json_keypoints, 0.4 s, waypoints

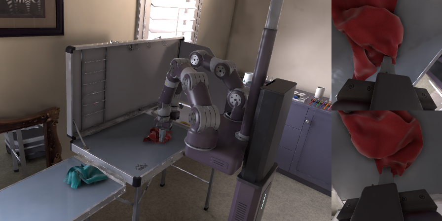R 468 -211 809, 0 5 -100, 100 8 0, 0. L 415 -68 810, -1 -6 -100, -98 -18 2, 0. Base. Camera -389 1166 1580, 51 -78 -37, -81 -58 11
{"right": {"points": [468.2, -217.2, 928.5, 458.0, -211.5, 808.6, 477.9, -209.8, 808.7]}, "left": {"points": [416.4, -61.0, 929.3, 405.5, -69.6, 809.7, 425.1, -66.0, 809.3]}, "base": [0.0, 0.0, 0.000]}

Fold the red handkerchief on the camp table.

{"right": {"points": [468.1, -217.0, 925.4, 457.7, -211.3, 805.5, 477.9, -209.6, 805.6]}, "left": {"points": [416.5, -60.7, 926.5, 405.4, -69.3, 806.9, 425.4, -65.6, 806.5]}, "base": [0.1, -0.1, 0.000]}
